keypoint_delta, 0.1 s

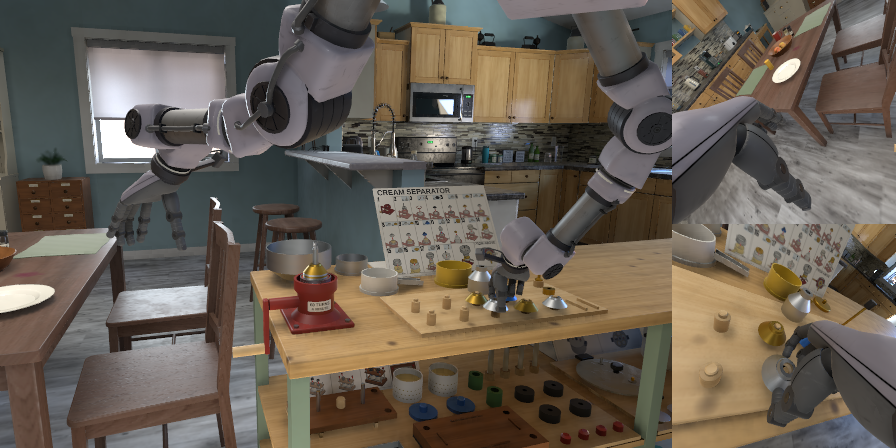R 388 407 1058, -7 100 0, 23 1 97, 29, tips 15 17 109, 24 77 110, 5 44 68, -11 41 60, -27 38 55. L -327 195 835, 0 100 0, 89 0 -46, 96, tips 15 12 123, 26 -105 124, 5 -106 125, -16 -106 122, -40 -102 103. Base. Camera 1241, 0 19 98, 100 0 0

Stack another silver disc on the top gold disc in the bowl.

R498479499503500515496500486t500503500i500497499m500500499r500501499l500501499 L500500500 B500500500
